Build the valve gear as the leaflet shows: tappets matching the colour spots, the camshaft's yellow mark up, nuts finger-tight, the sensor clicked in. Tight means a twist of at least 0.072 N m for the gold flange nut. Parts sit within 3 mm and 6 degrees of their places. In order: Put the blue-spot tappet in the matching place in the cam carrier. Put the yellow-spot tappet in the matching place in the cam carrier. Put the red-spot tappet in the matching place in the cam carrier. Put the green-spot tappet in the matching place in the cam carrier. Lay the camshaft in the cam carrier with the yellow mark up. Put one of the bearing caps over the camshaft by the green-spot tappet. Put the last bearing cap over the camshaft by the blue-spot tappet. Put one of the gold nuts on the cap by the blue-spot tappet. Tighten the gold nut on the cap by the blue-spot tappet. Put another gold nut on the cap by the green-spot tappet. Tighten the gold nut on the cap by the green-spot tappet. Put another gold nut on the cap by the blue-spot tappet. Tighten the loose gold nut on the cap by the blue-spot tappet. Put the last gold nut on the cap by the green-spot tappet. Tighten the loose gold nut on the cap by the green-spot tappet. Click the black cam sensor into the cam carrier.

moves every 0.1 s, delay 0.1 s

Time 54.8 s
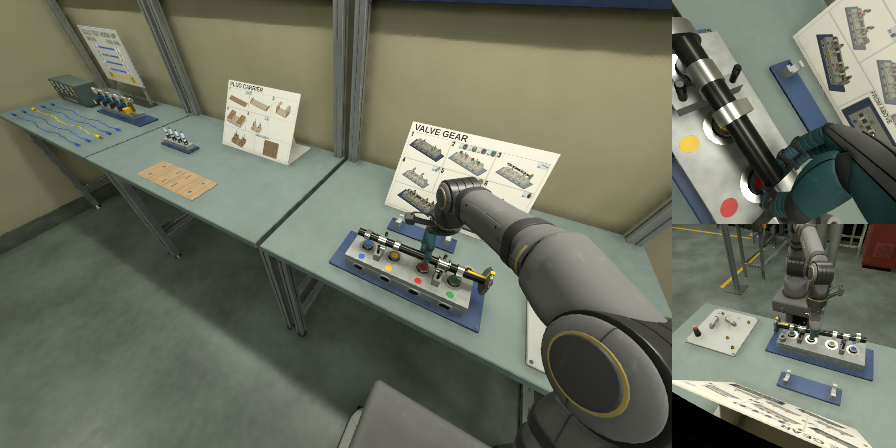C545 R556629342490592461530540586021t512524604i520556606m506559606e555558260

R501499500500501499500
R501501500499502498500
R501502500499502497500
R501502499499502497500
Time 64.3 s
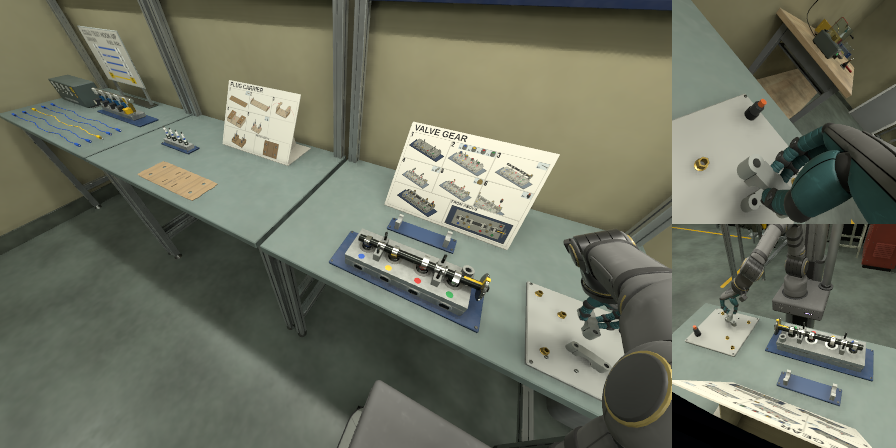C545 R631629301501600500591499459013t513526604i520552605m506552605e560556251

R439479533499503501500
R439481533500503501500
R439483533500503501500
R438484533500503500500
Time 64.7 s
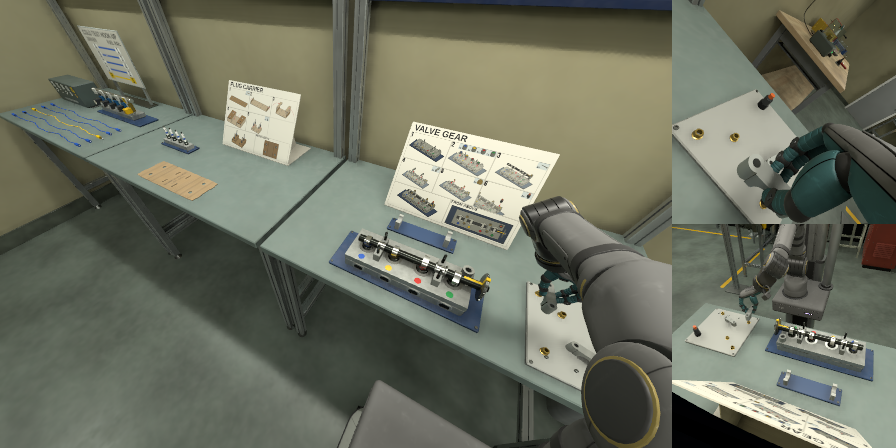C545 R610621313500600500590500456013t513526604i520552605m506552605e556555252

R438486533
R438488533500503500500
R438491534
R438495533500503501500
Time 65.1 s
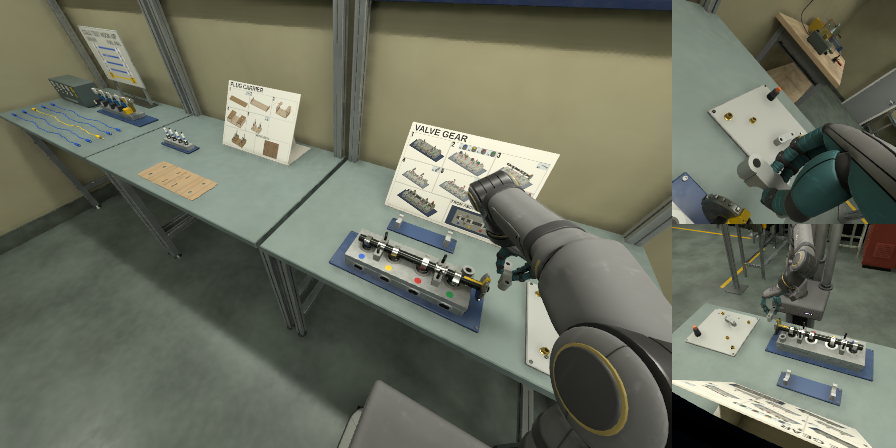C545 R590617324501600500588499453013t513526604i520552605m506552605e553556256

R440500532
R448507528500502501500
R459515522500502501500
R473517514
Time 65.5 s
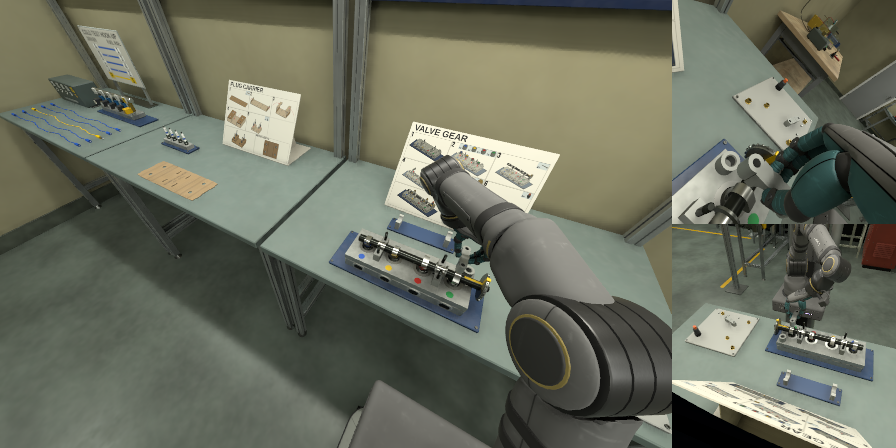C545 R571617334500600500587500451013t513526604i520552605m506552605e551560265

R486512508500501500500
hold
hold
hold
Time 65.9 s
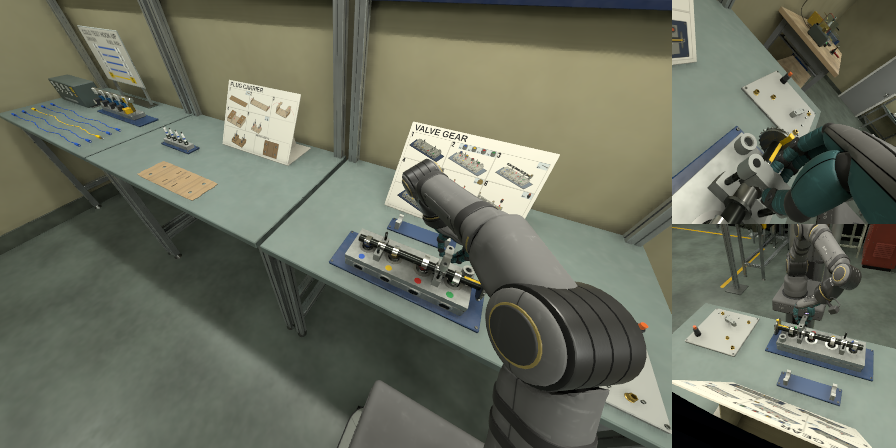C545 R566621337500600500587500450013t513526604i520552605m506552605e549563270

hold
hold
hold
R502499499
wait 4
R500501500
R500503500
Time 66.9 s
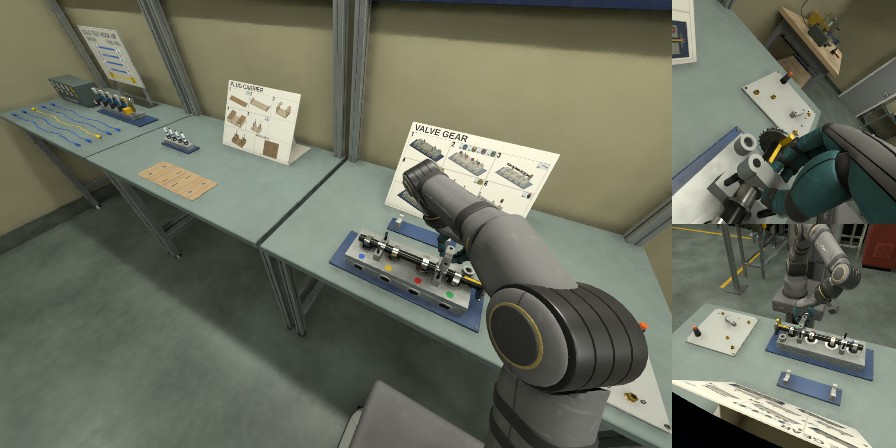C545 R566621337500600500587500450013t513526604i520552605m506552605e549563270

R499505501
R500506500500499500500
R500506500e504502501
R501506500e504501501
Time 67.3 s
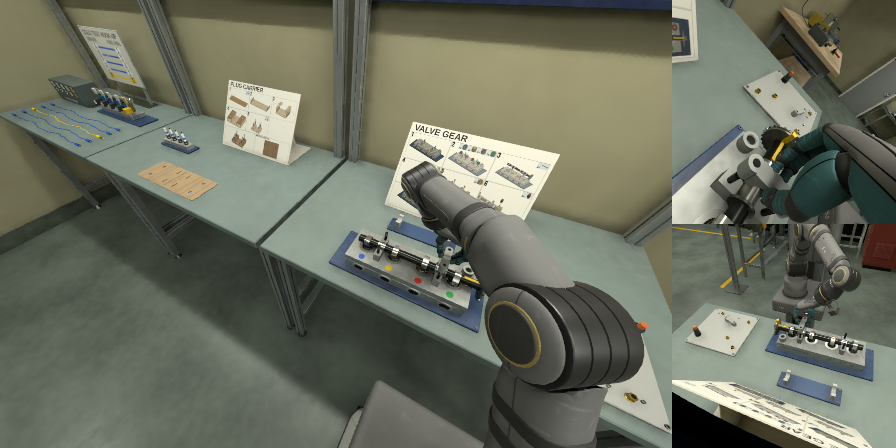C545 R566623337500600500587500450013t513526604i520552605m506552605e549563271

R501506500
R501507500
R500507500
R501507500
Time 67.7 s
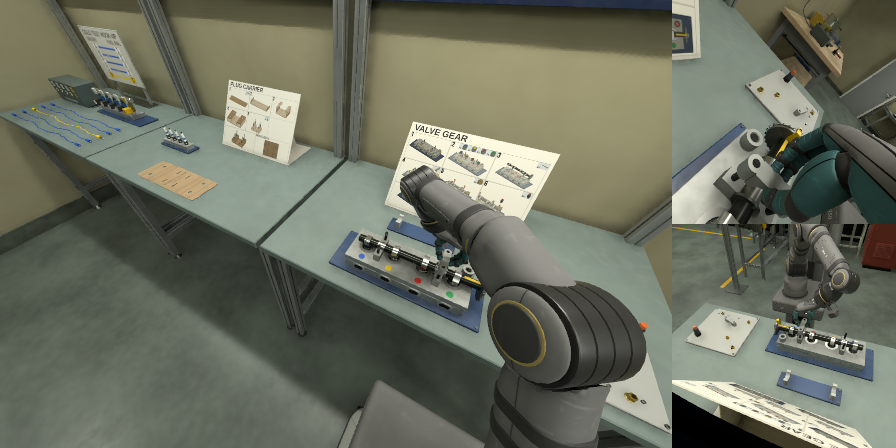C545 R566625337500600500587500451013t513526604i520552605m506552605e550564271

R501506500
R501506499
R501506499
R501507500
